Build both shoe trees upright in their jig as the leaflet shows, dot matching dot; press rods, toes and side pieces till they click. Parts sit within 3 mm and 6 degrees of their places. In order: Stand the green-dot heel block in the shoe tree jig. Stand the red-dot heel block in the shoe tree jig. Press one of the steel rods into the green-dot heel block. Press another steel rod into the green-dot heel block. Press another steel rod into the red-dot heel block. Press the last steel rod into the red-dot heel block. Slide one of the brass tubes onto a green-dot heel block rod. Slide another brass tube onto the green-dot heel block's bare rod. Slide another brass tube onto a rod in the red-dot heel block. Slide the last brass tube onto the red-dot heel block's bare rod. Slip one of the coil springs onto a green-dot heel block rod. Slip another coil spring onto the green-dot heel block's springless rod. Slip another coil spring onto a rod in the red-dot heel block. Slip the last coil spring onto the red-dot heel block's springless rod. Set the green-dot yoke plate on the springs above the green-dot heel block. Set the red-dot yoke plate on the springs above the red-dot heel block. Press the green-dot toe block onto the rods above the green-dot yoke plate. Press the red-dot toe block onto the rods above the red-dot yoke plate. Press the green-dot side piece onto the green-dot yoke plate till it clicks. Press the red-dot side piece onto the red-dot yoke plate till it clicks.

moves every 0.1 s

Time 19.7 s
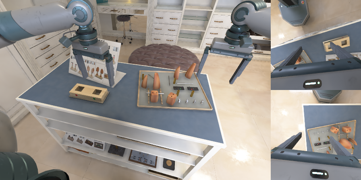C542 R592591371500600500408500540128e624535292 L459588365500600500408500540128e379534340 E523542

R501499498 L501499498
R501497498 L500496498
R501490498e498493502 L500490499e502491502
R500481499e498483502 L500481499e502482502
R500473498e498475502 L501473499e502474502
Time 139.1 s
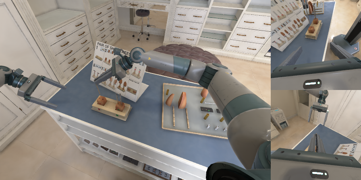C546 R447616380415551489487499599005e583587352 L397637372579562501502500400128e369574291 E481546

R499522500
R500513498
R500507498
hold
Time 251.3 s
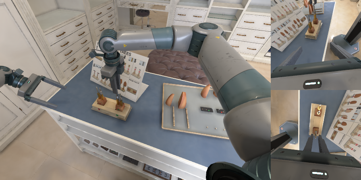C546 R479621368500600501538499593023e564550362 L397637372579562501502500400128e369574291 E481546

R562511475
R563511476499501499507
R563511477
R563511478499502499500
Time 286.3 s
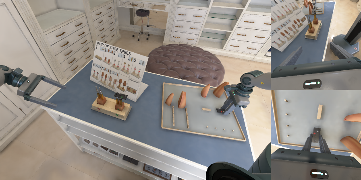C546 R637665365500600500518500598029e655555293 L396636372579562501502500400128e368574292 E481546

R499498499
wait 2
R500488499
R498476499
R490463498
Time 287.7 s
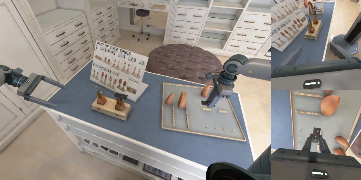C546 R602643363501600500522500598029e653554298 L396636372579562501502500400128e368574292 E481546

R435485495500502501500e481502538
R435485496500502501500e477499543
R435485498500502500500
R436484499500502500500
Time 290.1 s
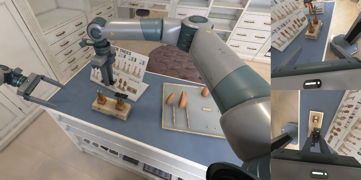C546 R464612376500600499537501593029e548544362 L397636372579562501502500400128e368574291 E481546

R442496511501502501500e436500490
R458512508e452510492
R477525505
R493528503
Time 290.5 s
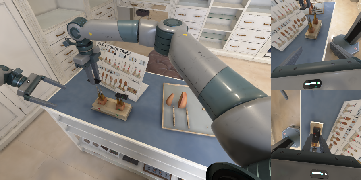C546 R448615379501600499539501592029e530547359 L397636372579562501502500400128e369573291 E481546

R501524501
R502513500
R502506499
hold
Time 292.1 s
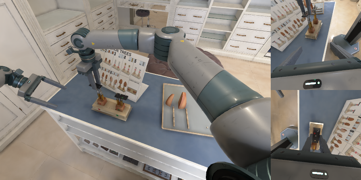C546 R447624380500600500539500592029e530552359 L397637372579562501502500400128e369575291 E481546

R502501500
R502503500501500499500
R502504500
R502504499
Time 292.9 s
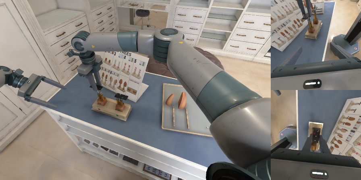C546 R448627380501600501539499592029e530553359 L397637372579562501502500400128e369575291 E481546

hold
hold
R501504499
R501509499
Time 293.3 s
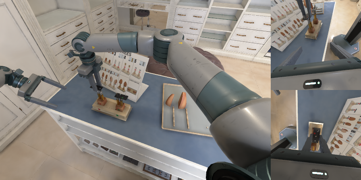C546 R448628380501600501539499592029e530554359 L397637372579562501502500400128e369575292 E481546

R502511499
R502510499
R502506499
R501502499501500500512
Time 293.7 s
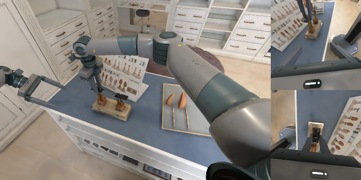C546 R448632380501600501539499592029e530556359 L397637372579562501502500400128e369575291 E481546

hold
hold
hold
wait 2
R503489499
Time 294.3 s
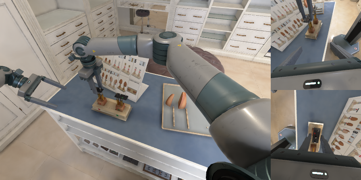C546 R448632380501600502539498592041e530556359 L397637372579562501502500400128e369575291 E481546

R506479500
R518470502500499500500
R532469505
R547477509499498500500
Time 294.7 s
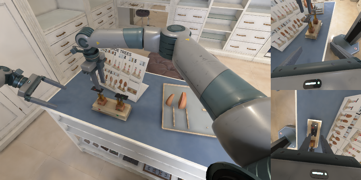C546 R455622382501600502538498593041e535551360 L397637372579562501502500400128e369575292 E481546

R556490510
R562500511499498500500
R562504510499498500500
R563505508499498500500
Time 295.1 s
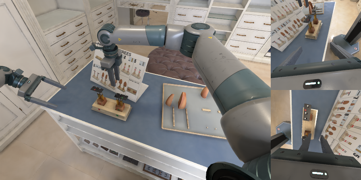C546 R476622386501600501535499594041e555550362 L397637372579562501502500400128e369575291 E481546

R563506507500498500536
R563506505500498500500
R563506504500498500500
R562506502499498500500
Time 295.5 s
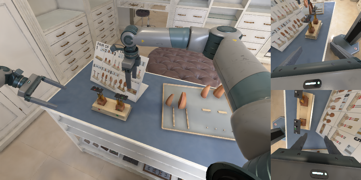C546 R496624388500600502533499594077e577552360 L397637372579562501502500400128e369575291 E481546

R562506501499497499500e551500487
R562506499
R563505497500498499500
R563505495499498500500
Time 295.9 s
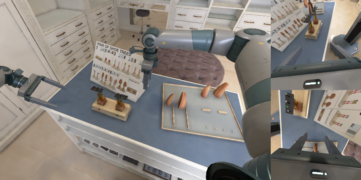C546 R518626388501600501530499595077e596552354 L397637372579562501502500400128e369575291 E481546

R563506493499498500500
R562506492499498500500
R561506490500498500500
R561505489500498500500
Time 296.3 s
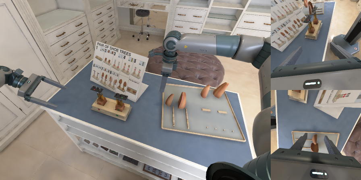C546 R543629385500600501527499596077e615553344 L396637372579562501502500400128e368575292 E481546

R561505487500498500500
R559505486499498499500
R556506487499498499500e534498469
R547505489
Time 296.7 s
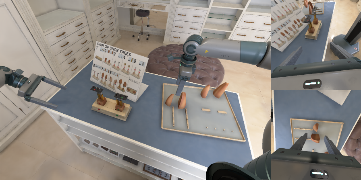C546 R564632380500600500525500597077e630554331 L396637372579562501502500400128e368575292 E481546

R537505491500499500500
R524505493500499500500
R516505495
R508504497
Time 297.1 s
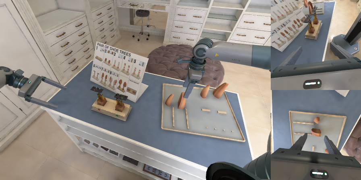C546 R573634379500600500524500597077e637554324 L396638372579562501502500400128e369575292 E481546

hold
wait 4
R499499498
R498499498
R497499498
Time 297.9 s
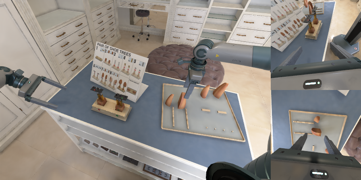C546 R573635378500600500524500597077e637554323 L396638372579562501502500400128e369575292 E481546

hold
hold
hold
R500506499e498508503 Le502505503
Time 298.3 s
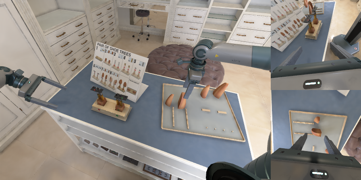C546 R573635378500600500524500597077e637554323 L396638372579562501502500400128e369575292 E481546

R499514499
R499524499
R499529499
R500534499
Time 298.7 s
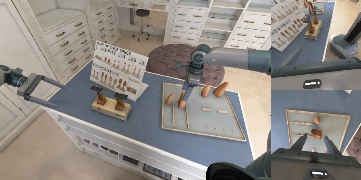C546 R573642378500600500524500597077e637556324 L396636372579562501502500400128e368574292 E481546

R500535499
R499534499
R499532498
R500526499
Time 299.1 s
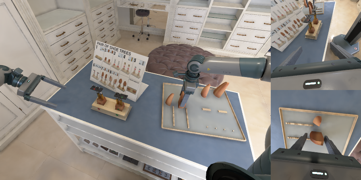C546 R573655378500600500524500597077e635561326 L396636372579562501502500400128e368574292 E481546

R500520498
R500511499
hold
hold
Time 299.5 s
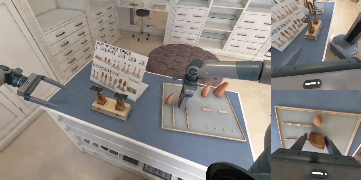C546 R573659378500600500524500597077e634563326 L396636372579562501502500400128e368574292 E481546

hold
R499499498500500500470
hold
hold
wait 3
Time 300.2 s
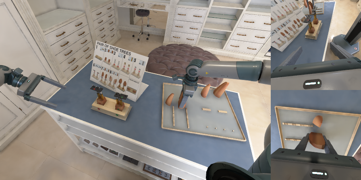C546 R573659378500600500524500597058e634563326 L396636372579562501502500400128e368574292 E481546

R500488499
R500476499
R500460499e504484498
R498448499
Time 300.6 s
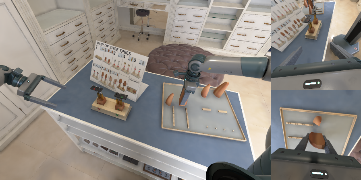C546 R573650378500600500524500597058e635560325 L396636372579562501502500400128e368574291 E481546

R494441498500503500500
R486440498500507500500
R472448496500514500500
R457458495500521499500
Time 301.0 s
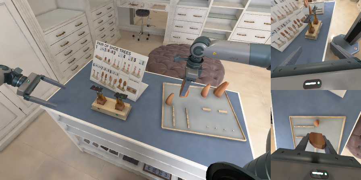C546 R566630378499600501535500594058e635554326 L396635372579562501502500400128e368574292 E481546

R446470494499526499500
R440478494499529500500
R438482493500531500500e458494537
R438484493500531500500e455492535
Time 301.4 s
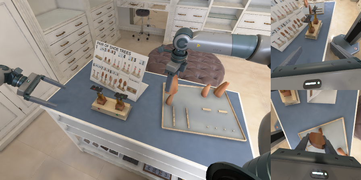C546 R548623376500600500562500578058e624552337 L396636372579562501502500400128e368574291 E481546

R438484492501531500500e452492534
R438485492500531501500e449492532
R437484493500532501500
R438484493500532501500
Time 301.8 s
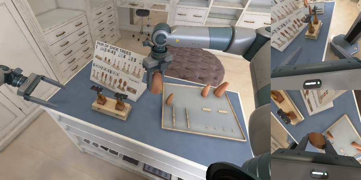C546 R522617374500600500590500544058e606548349 L396636372579562501502500400128e368574291 E481546

R438484493501532500500
R438484493501531500500
R438484493500531500500
R438484493500531501500
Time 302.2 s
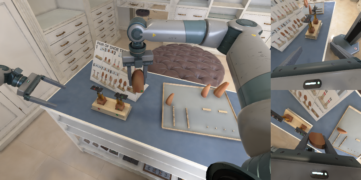C546 R500612372501600500600499506058e586546357 L397636372579562501502500400128e368574291 E481546

R439486493500531501500
R441489493501530500500e442490509
R453499494501525500500
R467509496501517500500
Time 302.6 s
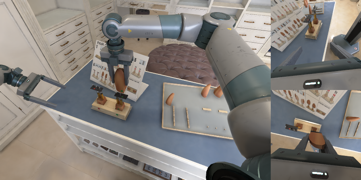C546 R480609370501600500596499471058e566542361 L397636372579562501502500400128e368574291 E481546

R484515497500509501500
R495515498
R501510499
R502505499
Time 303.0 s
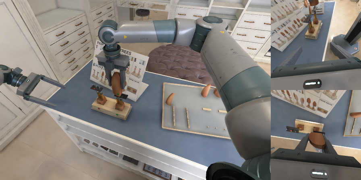C546 R477614370500600500594500466058e562545362 L397635372579562501502500400128e368573291 E481546

hold
hold
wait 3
R503499499
hold
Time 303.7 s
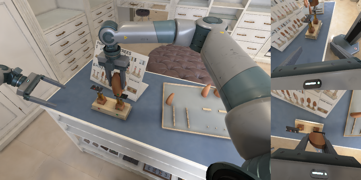C546 R477614370500600500594500466058e562545362 L397635372579562501502500400128e368574291 E481546

hold
hold
hold
R501500500500501500500
R502502501
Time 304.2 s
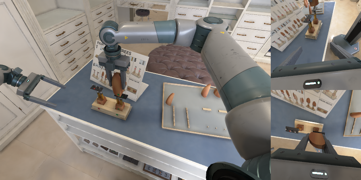C546 R478615370500600500594500466058e563545362 L397635372579562501502500400128e368574291 E481546

R502504501500501501500
R502505500500501501500
R502505500
R501505499
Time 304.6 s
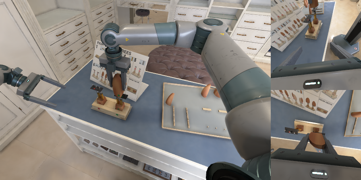C546 R478617371499600500594500465058e563547362 L397635372579562501502500400128e368574291 E481546

R501505499
R501505499
R501505499
R501506499
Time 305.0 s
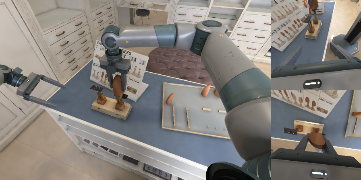C546 R478619371499600500594500465058e563548362 L397635372579562501502500400128e368574291 E481546

R501506499
R501505499
R501505499
R501505499
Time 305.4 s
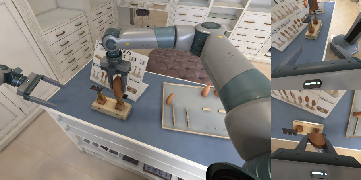C546 R478621371499600500594500465058e563549362 L397635372579562501502500400128e368574291 E481546

R501506499
R501508499
R501511499
R501513499
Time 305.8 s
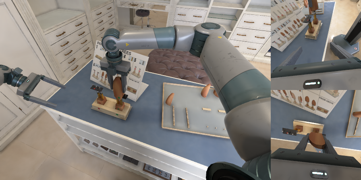C546 R478621371499600500594501465058e563550362 L396635372579562501502500400128e368574292 E481546

R501499500
hold
hold
R501499499
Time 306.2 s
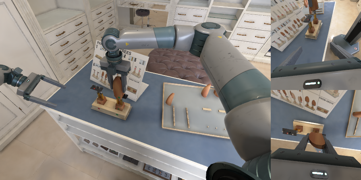C546 R478621371500600499594500465058e563549362 L397636372579562501502500400128e368574291 E481546

hold
hold
R501499499500500500512
hold
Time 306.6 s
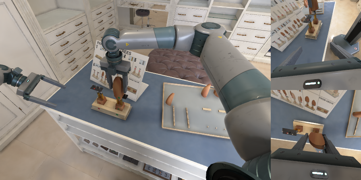C546 R478621371500600500594500465070e563549362 L397635372579562501502500400128e368573291 E481546

R501498499
R501490498
R501479498
R501462499
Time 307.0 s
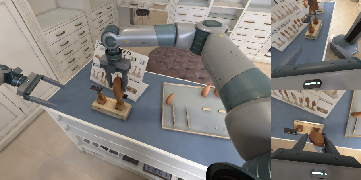C546 R478617371499600500594500465070e563548362 L397635372579562501502500400128e368574291 E481546

R502450499
R507442500501499500500
R515442501500497500500
R532457504500493500500
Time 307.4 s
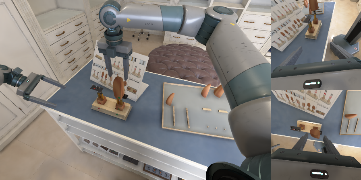C546 R481597371499600500594501467070e565538361 L397635372579562501502500400128e368574291 E481546

R548475507500490500500
R559495509500488500500
R563507510500487500500
R563513510499487500500e553511487
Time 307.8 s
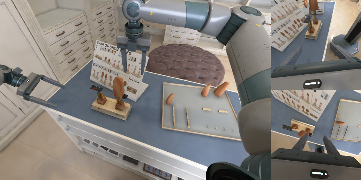C546 R501595375499600500598501482070e582537358 L397635372579562501502500400128e368574291 E481546

R563515510500487499500
R562514510500487499500
R562514510500487499508
R562514510500487500500
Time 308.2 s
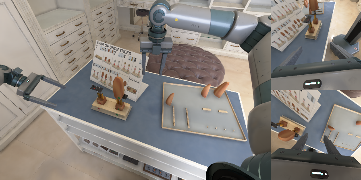C546 R521600378499600500600501496072e602541351 L397635372579562501502500400128e368574291 E481546

R562515510500487500500
R562514510500487500500
R562514509500486499500
R562514509500487499500e537508473
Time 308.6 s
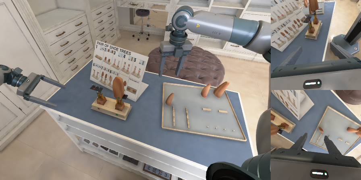C546 R546606382499600500599501515078e619546341 L396635372579562501502500400128e368574291 E481546

R562514510501487499500e535506472
R561514510501487500500e531506473
R561514510500487500500e528507474
R562514509500487499500e525507475
